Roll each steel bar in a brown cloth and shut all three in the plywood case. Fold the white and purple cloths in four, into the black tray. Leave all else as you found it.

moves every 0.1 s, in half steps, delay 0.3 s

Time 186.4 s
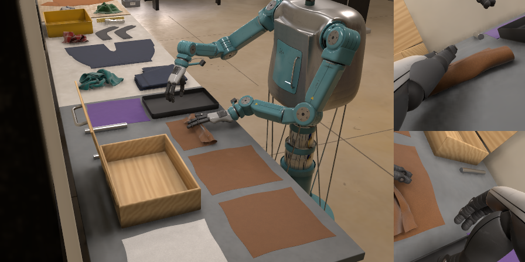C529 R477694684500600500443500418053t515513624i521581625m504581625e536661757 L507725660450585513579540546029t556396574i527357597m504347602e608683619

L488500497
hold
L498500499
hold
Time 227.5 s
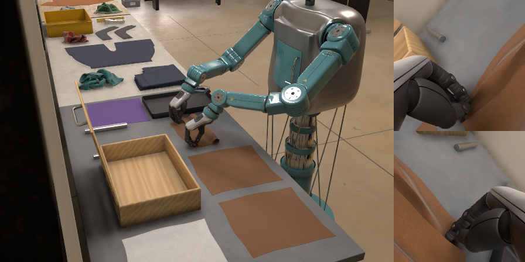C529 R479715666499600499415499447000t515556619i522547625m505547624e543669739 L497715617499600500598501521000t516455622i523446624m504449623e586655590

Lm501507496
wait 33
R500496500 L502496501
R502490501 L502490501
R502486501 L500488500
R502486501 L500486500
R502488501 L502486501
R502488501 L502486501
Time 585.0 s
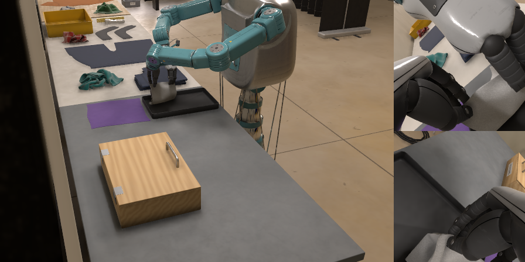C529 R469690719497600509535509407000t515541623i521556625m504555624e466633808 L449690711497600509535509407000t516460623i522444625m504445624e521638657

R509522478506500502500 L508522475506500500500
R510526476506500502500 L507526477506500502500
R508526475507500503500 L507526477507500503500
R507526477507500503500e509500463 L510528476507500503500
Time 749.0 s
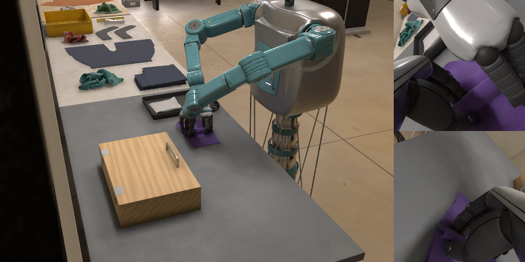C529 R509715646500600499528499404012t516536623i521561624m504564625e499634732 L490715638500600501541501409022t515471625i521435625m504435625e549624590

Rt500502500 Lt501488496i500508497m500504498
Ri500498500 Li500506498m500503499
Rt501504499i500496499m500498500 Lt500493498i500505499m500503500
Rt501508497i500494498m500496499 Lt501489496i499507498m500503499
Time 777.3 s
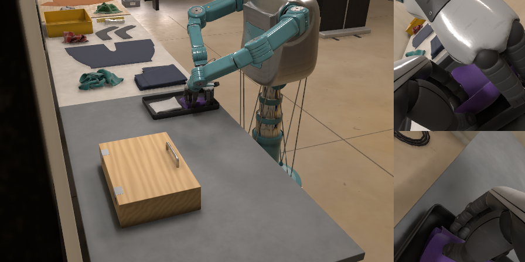C529 R513709706497599510528510405019t515530624i521563625m504563625e501631789 L493709698496599509541510409020t515470624i521436625m504436626e561628652

R506498485496500498500t500499500i500501500 L505498483494500498500t500501501
R504498486496500498500 L505498487494500498500t500502501
R502496490496500498500t500498500i500502500m500502500 L504498491497500497500t500503501i500498500m500498500
R502490496496500500500 L502490496497500497500t500504500
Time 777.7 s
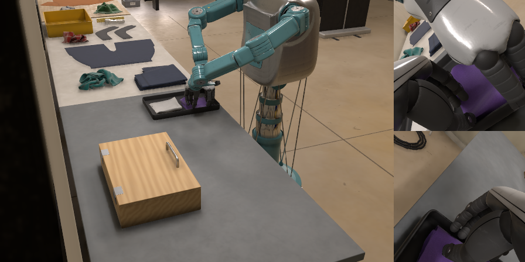C529 R514708702498600506528506404021t515529625i521564626m504565625e502633788 L494708694497600506541507409020t515470624i521435625m504435626e562626650

R503482499496500500500t500498500i500502500 L500480500496500498500t500504500
R499470502496500498500t500498500i500502500m500501500e490476509 L499468502t500503500i500498500m500498500
R499458502496500498500i500502500m500502500 L499460502496500498500
R499448502t500498500i500502500m500502500 L499450502t500501500i500498500m500498500
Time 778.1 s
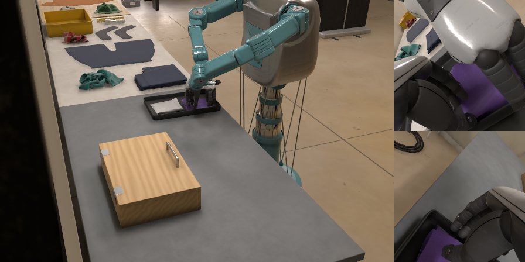C529 R515707700499600503528504404024t515527625i521566625m504567625e502633788 L495707693499600503541503409024t515472625i521434625m504434626e562624650

R498448504498500499500 L498446504498500499500
R498466504498500499500 L499466502498500499500
L500488500
hold
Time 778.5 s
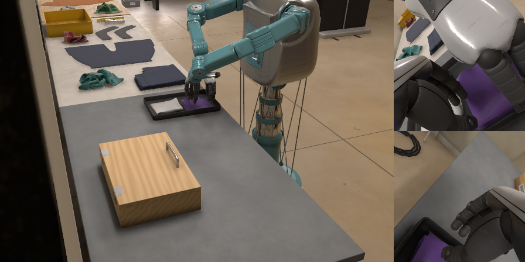C529 R515697700499600501528501404029t515525625i521569626m504569625e499625791 L495697693499600501541501409029t515475625i521431626m504431626e562615649

hold
hold
R501484503500504500500t500497500i500503500m500503500 L502488496500498500500t500503500i500497500m500497500
R500470506500508500500t500498500i500502500m500502500 L506476492500494500500t500502500i500498500m500498500
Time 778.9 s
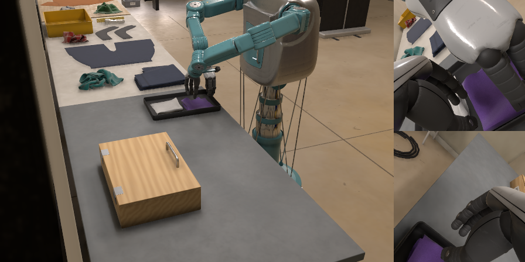C529 R514694701500600500528500404030t515525625i521569626m504569625e499625791 L495694693500600500541500409030t515475625i521431626m504431626e562614649

R498464510500510500500t500495500i500505500m500505500 L507470488500494500500t500505500i500495500m500495500
R498466514500510500500t500498500i500501500m500501500 L510472487500494500500t500502500i500499500m500499500
R497470518500510500500t500495500i500505500m500505500 L511478485500494500500t500506500i500495500m500495500
R495474522500510500500t501498500i500501500m500501500e491468522 L511482483500492500500t500502500i500499500m500499500
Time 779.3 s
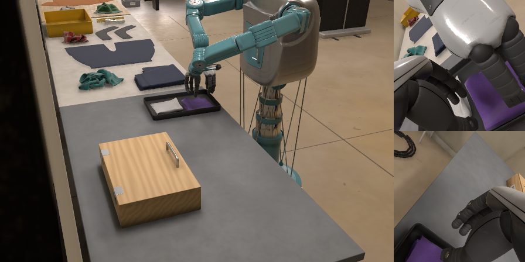C529 R514690701500600500524500403034t515523625i521571626m504571625e498622792 L496691692500600500543500410034t515477624i521429626m504429626e563612648

R496478524500516500500t501494500i500505500m500506500 L512484481502484501500t500505500i500495500m500495500
R494480530498522499500t500498500i500501500m500501500 L513484479506476502500t500501500i500499500m500499500
R492482536496526500500t500495500i500506500m500505500 L516486478505472504500t500505500i500494500m500495500
R489482541496528500500t500499500i500502500m500501500 L516488477505472504500t501502500i500499500m500499500
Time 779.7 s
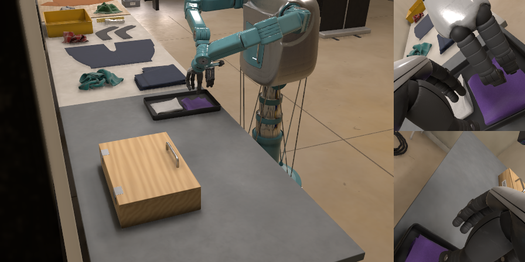C529 R513684706500600500516500401041t515519625i521575626m504575625e496616796 L498686689499600500549500413042t515482625i521425626m504425626e567608645

R489484547496528500500t500495500i500506500m500506500 L517490475505472504500t501506500i500494500m500494500e541488480
R486484553496528500500t500498500i500501500m500502500 L521490472505470504500t500502500i500499500m500498500e545490480
R484484558498528499500t500494500i500505500m500506500e498500536 L521490472505470504500t500506500i500494500m500494500e544484484
R484484565498528499500t500498500i500501500m500501500e496496566 L523490471504472506500t500502500i500498500m500498500e541476491
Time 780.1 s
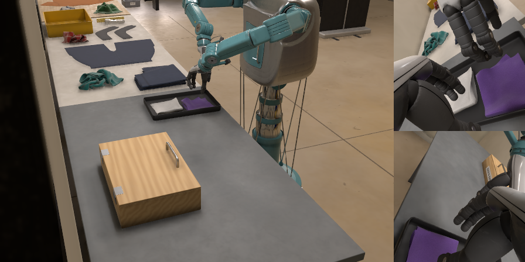C529 R512680713499600497497497400050t515515625i521579626m504579626e493612805 L501683684496600503565505424049t515485625i521421626m504421626e575605641

R481490570496526500500t500494500i500505500m500505500e499504575 L524494469503472503500t500505500i500495500m500495500e538472492
R481490570496524500500 L523494471503474503500t500504500
R490496546500516500500 L516500483504484502500e525496493
R496500516 L505500493502494501500e522520490
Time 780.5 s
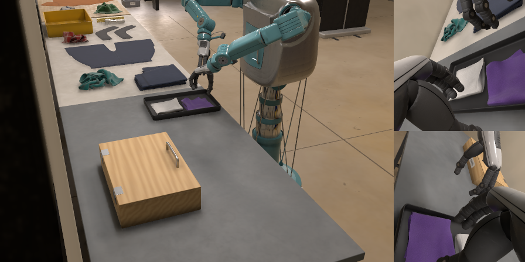C529 R507676728498600494474493404059t515510625i521584626m504584626e492612822 L506681677491599505581510443060t515490625i521416626m504416626e587599637

Le521538487
L500500500e521542487
Re500500500 Le519542491
Le521544491
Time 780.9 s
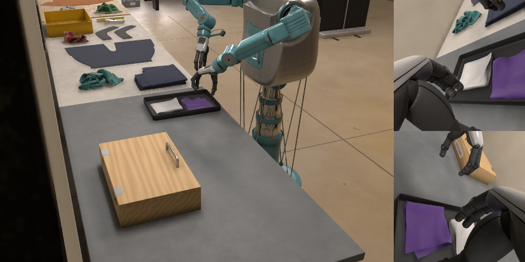C529 R506676734497600493468493406066t515506625i521587626m504587626e492612828 L508681675490599506585512449065t515493625i521413626m504413626e591602635

Le518544494
Le512542496
Le514540497
R500500500 Le513542499
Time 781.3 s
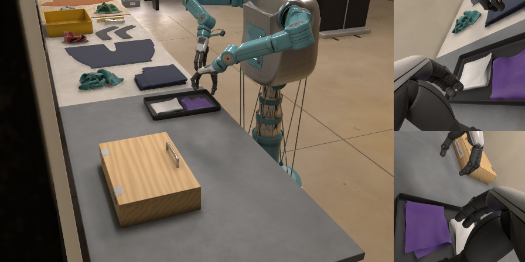C529 R506676734497600494468493406066t515506625i521587626m504587626e492612828 L508681675490599506585512449065t515493625i521413626m504413626e595609634

Le511538500
Le508534501
Le507536503
Le509538504
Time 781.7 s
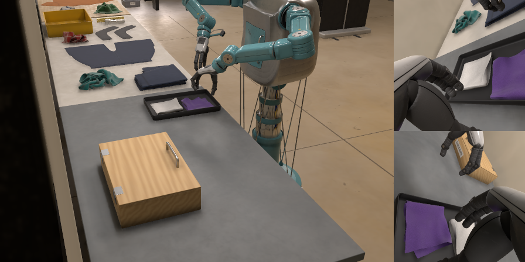C529 R506676734497600494468493406066t515506625i521587626m504587626e492612828 L508681675490599506585512449065t515493625i521413626m504413626e597618633

Le508542506
Le506540507
Le505538509
Le504540510
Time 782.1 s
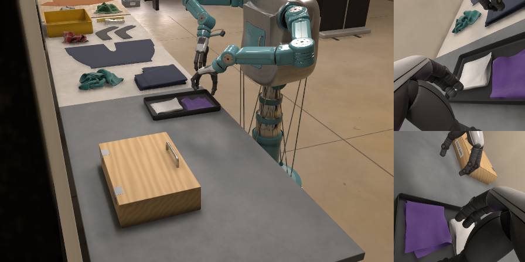C529 R506676734497600494468493406066t515506625i521587626m504587626e492612828 L508681675490599506585512449065t515493625i521413626m504413626e599626634

Le504544512
Le503546514
Le501550518
Le500552522
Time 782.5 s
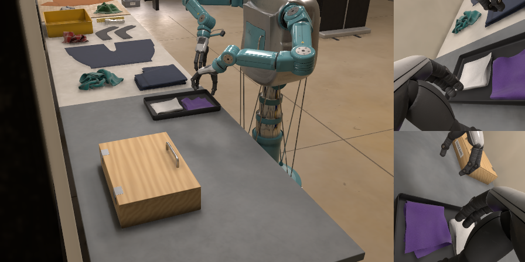C529 R506676734497600494468493406066t515506625i521587626m504587626e492612828 L508681675490599506585512449065t515493625i521413626m504413626e601637636

Le498554525
Le494556530
Rt500499500i500501500m500501500 Lt500501500i500499500m500499500e492560536
R493498521498508499500t500498500i500503500m500502500 L506500490499492502500t500502500i500497500m500497500e507544525
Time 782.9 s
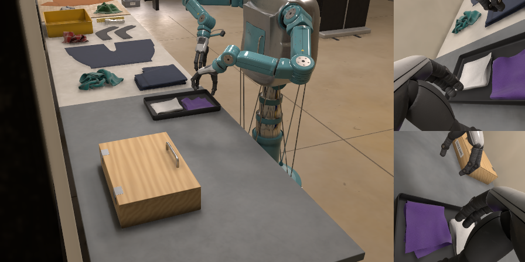C529 R506676734497600494468493406066t515506625i521587626m504587626e492612828 L508681675490599506585512449065t515493625i521413626m504413626e601648641

R485496557496518500500 L518500477501482503500e533516505
R487496557497518501500 L520498478503482503500
R494498530 L510498491502490501500
hold
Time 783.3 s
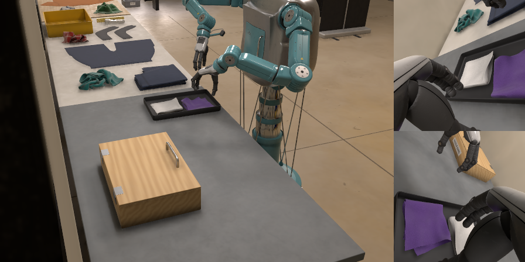C529 R505676737497600493464492407068t515505625i521588626m504588626e492613829 L509681673489599506587513452068t515495625i521412626m504411626e601656645

R499502497500500500500
hold
L500498500
R499504497t500498500i500502500m500502500
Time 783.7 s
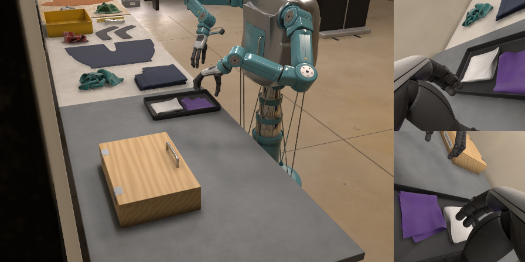C529 R503676743496600492458491410069t515505625i521589626m504589626e493614837 L511681671488599506590514459070t515495625i521411626m504410626e606656645

R494520484497500501500
R490538472492500503500t500497500i500503500m500504500
R488546467491500505500
R488546467491500505500t500496500i500503500m501503500e499540476
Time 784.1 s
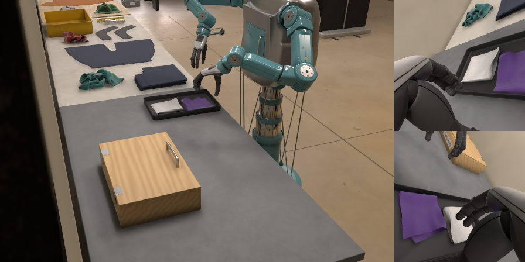C529 R503676742496600492458491410071t515504625i521590626m504590626e493614837 L511681671488599506590514458070t515495625i521411626m504410626e606656645

R491546466491500505500e501538472
R491546466491500505500t500497500i500503500m500503500
R490546468490500502500t500498500
R488544467490500502500t500497500i500503500m500504500
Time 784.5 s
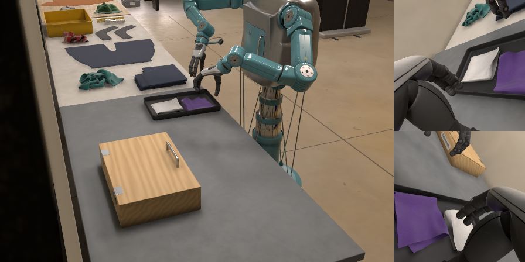C529 R501686735493599486459484410078t515500625i521594626m504593626e493622832 L511680671488599506590514458070t515495625i521411626m504410626e606656645

R488546467491500505500
R491546466491500505500t500497500i500503500m500503500
R490544468490500504500
R489540469491500505500
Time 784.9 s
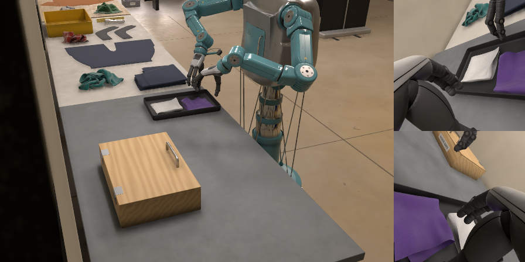C529 R498695727491598480459478411085t515497625i521597626m504597626e494631827 L511681671488599506590514458070t515495625i521411626m504410626e606655645

R494526482
R498508495497500501500
hold
hold
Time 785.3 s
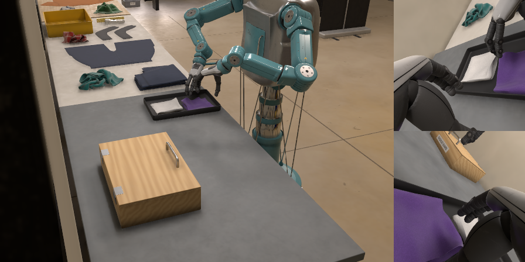C529 R496704720488596474460472413090t515494625i521600626m504599626e497642823 L511681671488599506590514458070t515495625i521411626m504410626e606655645

R500502500
R501508498
R502514496
R502516494
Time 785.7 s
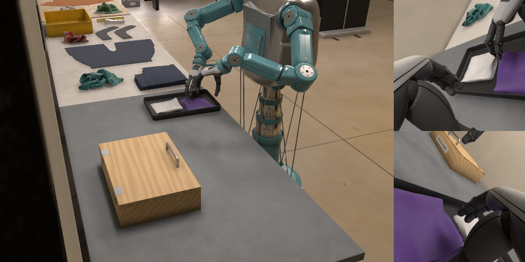C529 R496705720488596473460471413090t515494625i521600626m504599626e497643823 L511681671488599506590514458070t515495625i521411626m504410626e606655645

R502516496
R501514498e502504494
R499512497
R499510497
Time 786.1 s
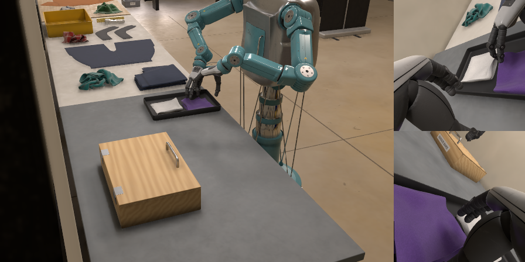C529 R496708719488596474460471413090t515494625i521600626m504599626e498645822 L511681671488599506590514458070t515495625i521411626m504410626e606655645

R502508501
R500504500
hold
Rt501500500
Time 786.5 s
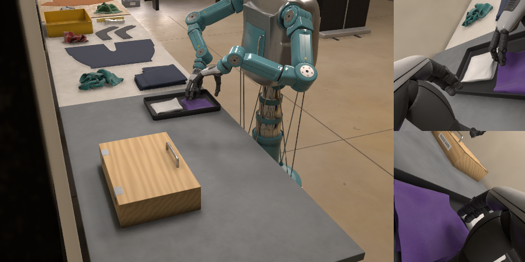C529 R496710719488596473460471413090t515494625i521600626m504599626e499646821 L511681671488599506590514458070t515495625i521411626m504410626e606655645

R502502501
R506502502
R508502501
R509500499
R512500498
R515502500t501499499
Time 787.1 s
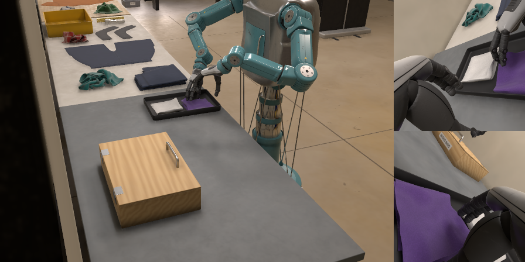C529 R497710719488596474460471413090t515495625i521600626m504599626e499646821 L511681671488599506590514458070t515495625i521411626m504410626e606655645

R515502500
hold
hold
R500500500
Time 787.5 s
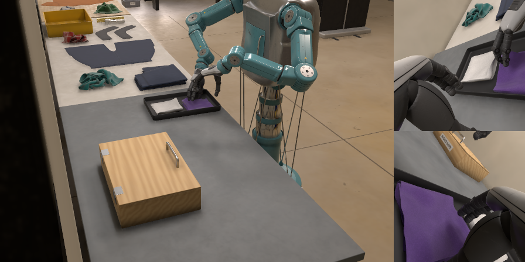C529 R499710719488596474460471413090t515495625i521600626m504599626e499647821 L511681671488599506590514458070t515495625i521411626m504410626e606655645

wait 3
R503500499
R506500496t500499501
R507500494
R504500495
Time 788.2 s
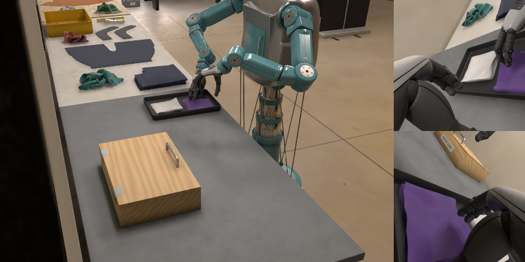C529 R500710719488596474460471413090t515494624i521600626m504599626e500648821 L511681671488599506590514458070t515495625i521411626m504410626e606655645

R504502495t501501500
R504502495
R506500496t501501500
R505502498
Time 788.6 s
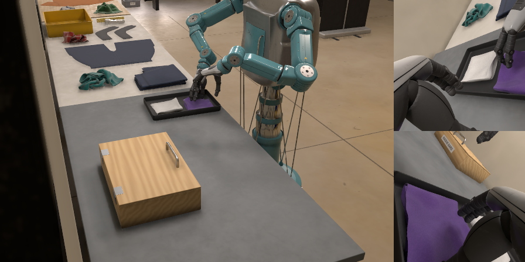C529 R501710719488596474460471413091t515493625i521600626m504599626e500648820 L511681671488599506590514458070t515495625i521411626m504410626e606655645

R503502497
hold
Rt501501500
hold
